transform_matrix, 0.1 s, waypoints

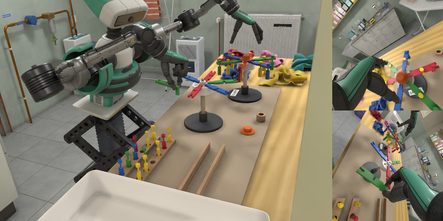R 428 -188 225, 18 -9 -98, 40 92 -1, 2, tips 16 34 124, 16 58 126, 7 45 63, -10 42 56, -22 42 51. L 562 274 266, 0 -1 -100, -98 -18 0, 96, tips 15 12 123, 21 -106 124, 4 -106 125, -13 -107 122, -28 -104 102. Base. Camera 851 -1135 640, -40 80 -44, 91 42 -7
right matrix: -0.899 0.397 0.184 0.428 0.387 0.918 -0.086 -0.188 -0.203 -0.006 -0.979 0.225; gripper: 0.002; thumb: 0.016 0.034 0.124; index: 0.016 0.058 0.126; middle: 0.007 0.045 0.063; ring: -0.010 0.042 0.056; little: -0.022 0.042 0.051
left matrix: 0.178 -0.984 0.002 0.562 -0.984 -0.178 -0.006 0.274 0.006 -0.001 -1.000 0.266; gripper: 0.096; thumb: 0.015 0.012 0.123; index: 0.021 -0.106 0.124; middle: 0.004 -0.106 0.125; ring: -0.013 -0.107 0.122; little: -0.028 -0.104 0.102
base: 0.000 0.000 0.000

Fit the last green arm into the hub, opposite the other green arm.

right matrix: -0.967 0.169 0.193 0.432 0.166 0.986 -0.031 -0.156 -0.195 0.002 -0.981 0.234; gripper: 0.000; thumb: 0.016 0.046 0.121; index: 0.018 0.046 0.122; little: -0.022 0.041 0.051
left matrix: 0.169 -0.986 0.003 0.562 -0.986 -0.169 -0.005 0.275 0.006 -0.002 -1.000 0.267
base: 0.001 -0.001 0.000
